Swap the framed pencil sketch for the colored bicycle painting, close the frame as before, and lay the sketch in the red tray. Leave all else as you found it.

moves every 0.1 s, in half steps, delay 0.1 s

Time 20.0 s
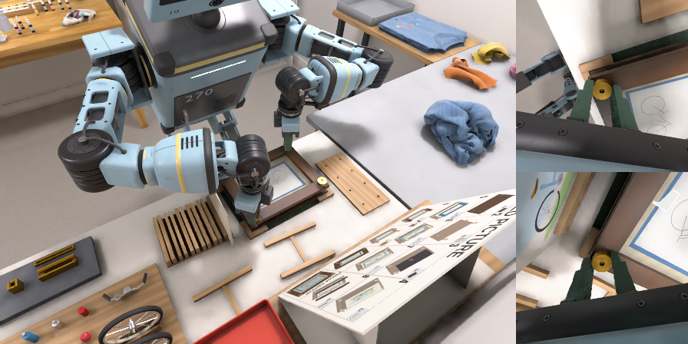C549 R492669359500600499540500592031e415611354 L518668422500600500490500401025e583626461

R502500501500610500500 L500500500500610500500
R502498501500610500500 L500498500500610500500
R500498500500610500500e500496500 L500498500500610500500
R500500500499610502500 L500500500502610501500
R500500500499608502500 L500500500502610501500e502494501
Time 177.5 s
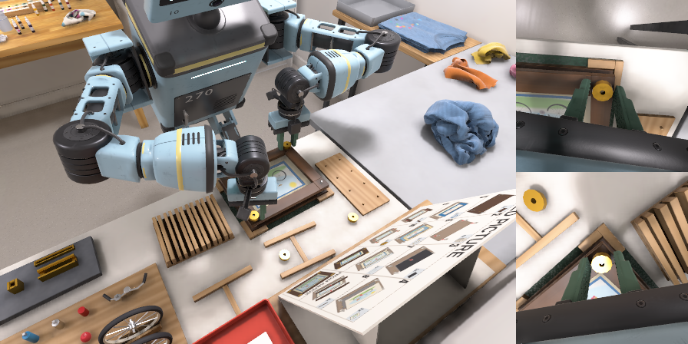C549 R492670359500600500401500484033e415604354 L517668422499600500589500546033e584612461

R500502500500392500500e500502500 L500500500501390498500
R500502500498392499500 L500500500501390498500
R500500500500390500500 L500500500500390500500e498496499
R500500500500390500500 L500500500498392499500
R500500500501390498500e500500500 L500500500500392500500
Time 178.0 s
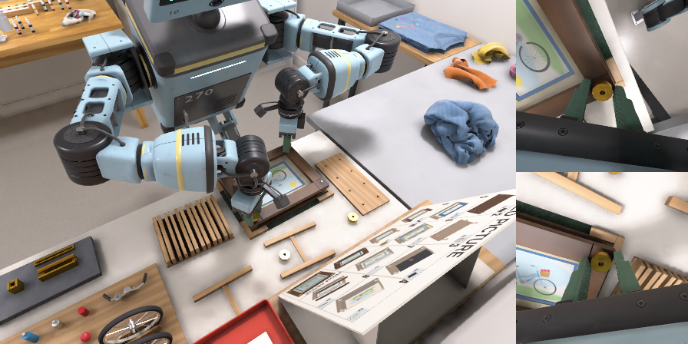C549 R492669359500600500464500407033e415606354 L517668422500600500505500600033e584612461

R500500500500390500500 L500500500500390500500
R500500500498392499500 L500500500500390500500
R500502500500392500500 L500500500500390500500e502496501
R500498500500390500500e500498500 L500500500500390500500
R500500500500390500500 L500500500500392500500
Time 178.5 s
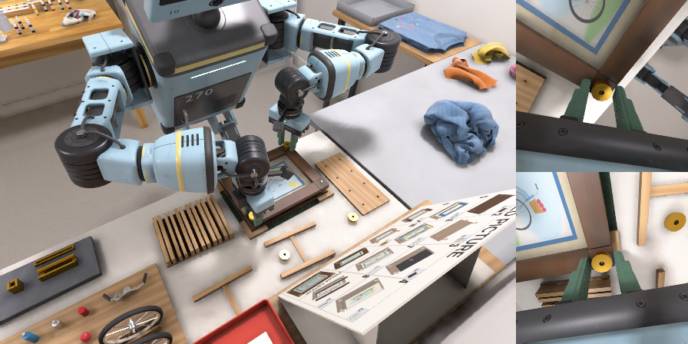C549 R492669359500600500563500422033e415607354 L517668422500600500416500554033e584612461

R500500500500390500500 L500500500500392500500
R500500500501392498500e498504499 L500500500500390500500e498496499
R500500500501392498500 L500500500500390500500
R500500500498390499500e500500500 L500500500500390500500
R500500500498390499500 L500500500500390500500
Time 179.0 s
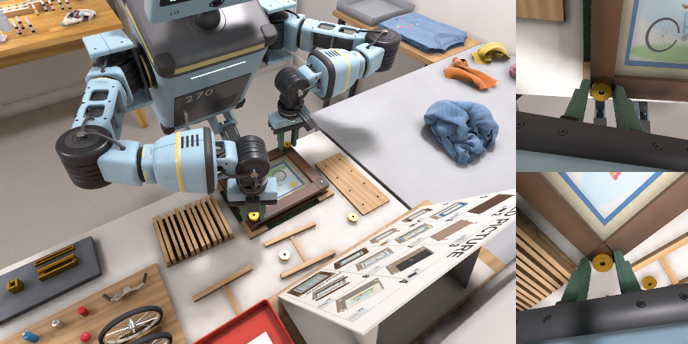C549 R492669359500600500599500515033e415608354 L517668422500600500411500455033e584612461

R500500500501390498500 L500500500501390498500
R500500500500390500500e498502499 L500500500501392498500e498496496
R500500500500396500500 L500500500498396499500
R500500500500432500500 L500500500498432499500
R500500500500480500487 L500500500500480500487
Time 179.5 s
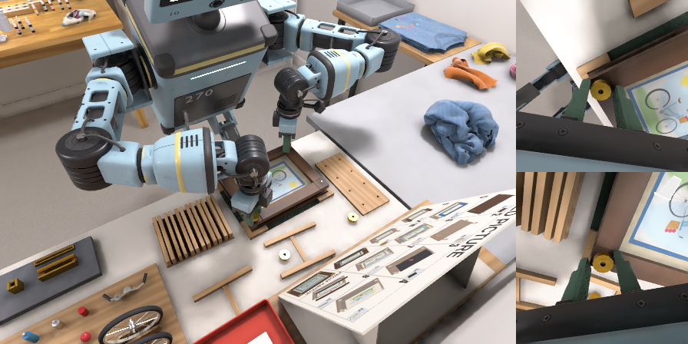C549 R492669359500600500537500593033e414609354 L518668422501600500493500400033e584612460

R500500500500538500500e500496500 L500500500502538501500
R500500500500586500500 L500500500499586502500
R501500498500606500500e498494499 L500500500500606500500e502496504
R501500498500610500500 L500500500500610500491
R499500497499610502492 L500500500502610501500
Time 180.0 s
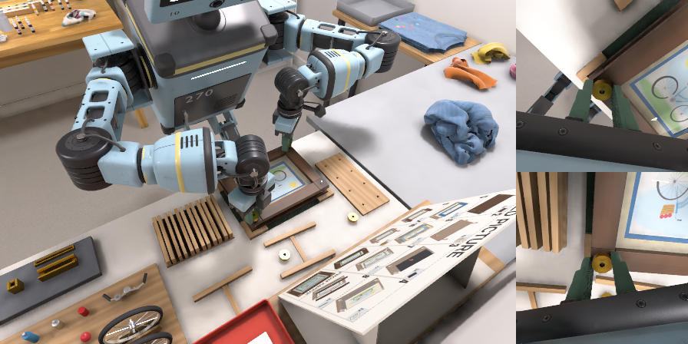C549 R492669359500600500579500561026e414608354 L518668422501600500444500417026e584612461

R499500497499610502500e502494501 L500500500502610501500e500498500
R499500497499610502500 L500500500500608500500
R499500497499610502500e502492501 L500500500500608500500
R499500497501610503500 L498500499500610500500
R498500499501610503500 L498500499500610500500
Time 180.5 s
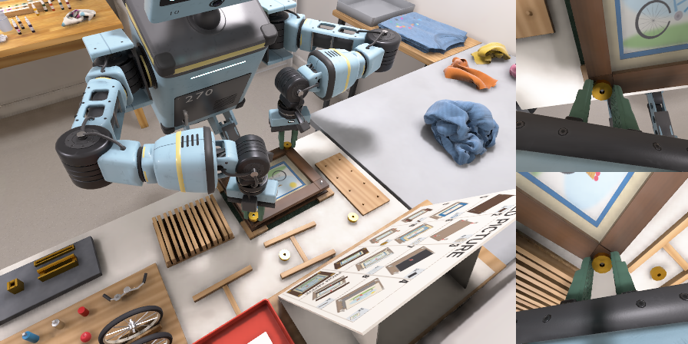C549 R492669359500600500596500472025e415607354 L518668422500600499400500497026e584612461

R498500499500610500500e498492499 L498500499502610501500e500496500
R498500499500610500500 L498500499502610501500
R498500499502610501500 L498500499500610500500
R498500499501610503500e502492501 L498500499500610500500
R498500499501610503500 L498500499500610500500
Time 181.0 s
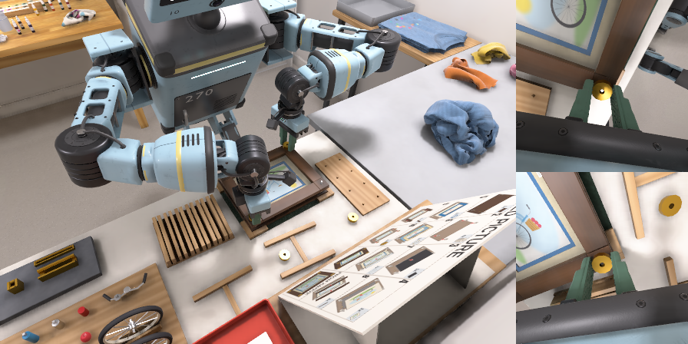C549 R492669359500600500523500403025e415607354 L518668422500600500447500585026e584612461

R497500501502608501500 L497500501502610501500e502496501
R497500501500608500500 L497500501502610501500
R497498501500610500500 L497500501502608501500
R497498501502610501500e500494500 L497498501502608501500
R497498501502610501500 L497498501502610501500e499498497
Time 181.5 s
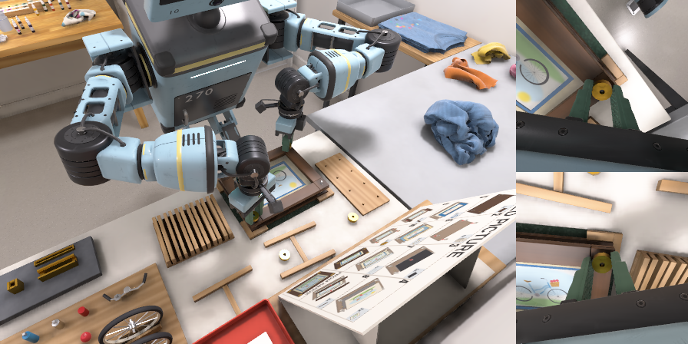C549 R492670359500600500428500431025e415605354 L518668422500600500547500588026e584612461

R499498502500610500500 L497498501502610501500
R499498502500610500500 L497498501502610501500
R500498500502610501500e502490501 L499498502500610500500e500496500
R500498500502608501500 L499498502500610500500
R500498500500608500500 L499498502502610501500
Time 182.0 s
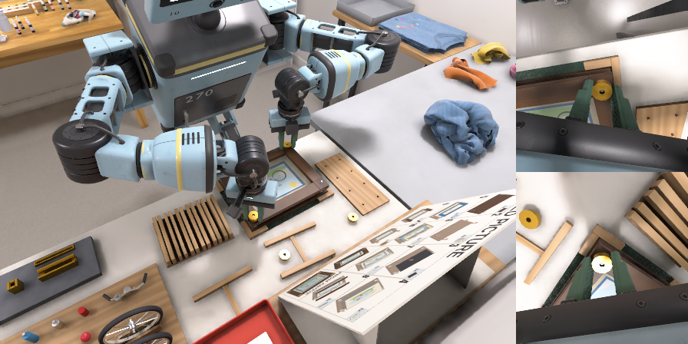C549 R492670359501600500408500538025e415603354 L518668422500600500600500493026e584612460

R500498500499604502500e502490501 L500498500502604501500e500498500
R500498500499568502500 L500498500500568500500
R500498500500526500500
L500498500500504500500
hold
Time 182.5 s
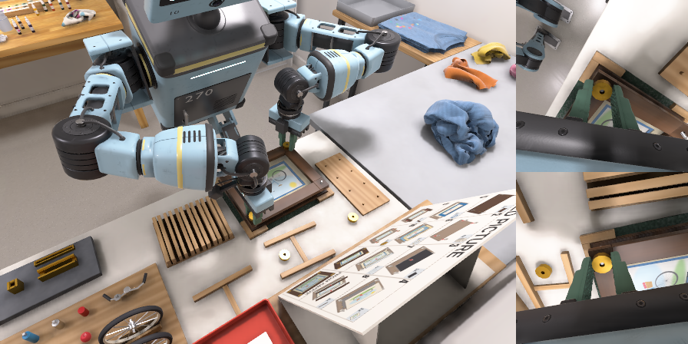C549 R492670359500600500447500585025e415602354 L518669422501600500577500436026e584612460

R500498500500494500515 L500498500500494500514
R500498500500458500507 L500498500500458500507
R500498500500414500500e498506499 L500498500500416500500
R500502500500394500500 L500500500500394500500
R500502500500392500500e499504502 L500500500500390500500e500496500
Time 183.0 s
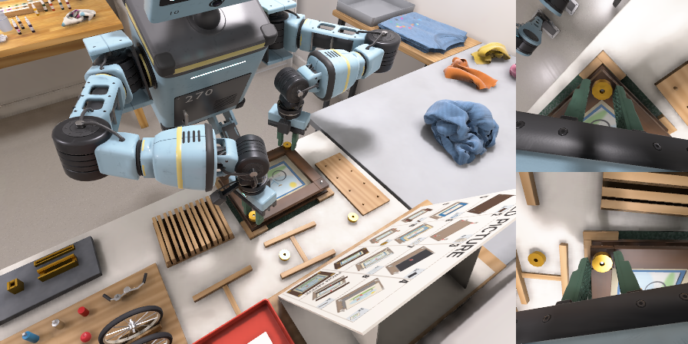C549 R492669359500600500422500563032e415602354 L518668422500600500593500464033e584612460

R500500500500390500500 L500500500500390500500
R500498500500390500500 L500500500498390499500
R500502500500390500500e497506501 L499502502500390500500e498498499
R498502499500390500500 L500500500500392500500
R500500500500390500500 L500500500500392500500
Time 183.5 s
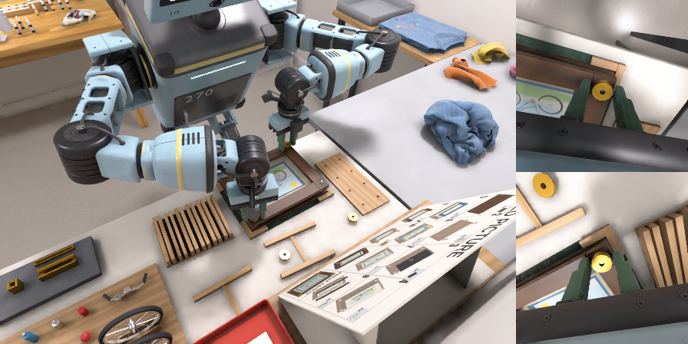C549 R492670359500600500411500454032e415605354 L517668422500600500571500571033e584612461

R500500500500392500500e500500500 L500500500500390500500
R500500500500392500500 L500500500500390500500e498496499
R500500500500390500500 L500500500500390500500
R500500500501390498500 L500500500501390498500
R500500500501390498500e498504499 L500500500501390498500e498498496
